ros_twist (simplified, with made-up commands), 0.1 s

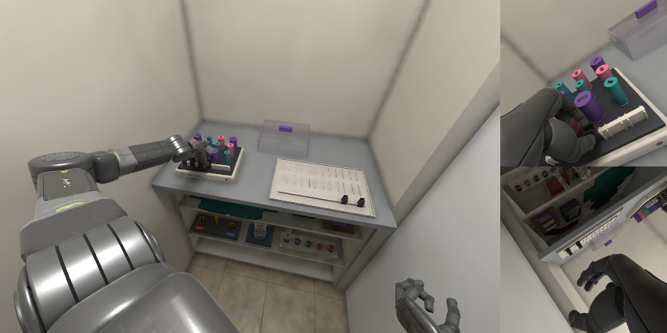R 433 -112 162, 99 -13 0, 12 90 -42, 37, tips 15 20 124, 23 73 126, 7 73 125, -10 40 66, -21 39 60. L 425 674 90, 24 4 -97, -79 -57 -22, 5, tips 16 -34 124, 16 -63 126, 6 -45 63, -10 -43 56, -22 -41 51. Base. Head 44 41. Camera 51 62 657, 55 52 -65, 69 -72 0

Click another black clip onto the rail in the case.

right_twist: {linear: {x: -0.002, y: 0.003, z: 0.001}, angular: {x: 0.00, y: 0.00, z: 0.00}}
right_gripper: {position: 0.038}
right_thumb: {thumb_x: 0.000, thumb_y: 0.000, thumb_z: 0.000}
right_index: {index_x: 0.000, index_y: 0.000, index_z: 0.000}
right_middle: {middle_x: 0.000, middle_y: 0.000, middle_z: 0.000}
right_ring: {ring_x: 0.000, ring_y: 0.000, ring_z: 0.000}
right_little: {little_x: 0.000, little_y: 0.000, little_z: 0.000}
left_twist: {linear: {x: 0.020, y: -0.083, z: 0.118}, angular: {x: 0.00, y: 0.00, z: 0.00}}
left_gripper: {position: 0.003}
left_thumb: {thumb_x: -0.001, thumb_y: 0.023, thumb_z: 0.007}
left_index: {index_x: 0.000, index_y: 0.000, index_z: 0.000}
left_middle: {middle_x: 0.000, middle_y: 0.000, middle_z: 0.000}
left_ring: {ring_x: 0.000, ring_y: 0.000, ring_z: 0.000}
left_little: {little_x: 0.000, little_y: 0.000, little_z: 0.000}
cmd_vel: {linear: {x: 0.000, y: 0.000}, angular: {z: 0.00}}
head: {pan: 0.00, tilt: 0.00}
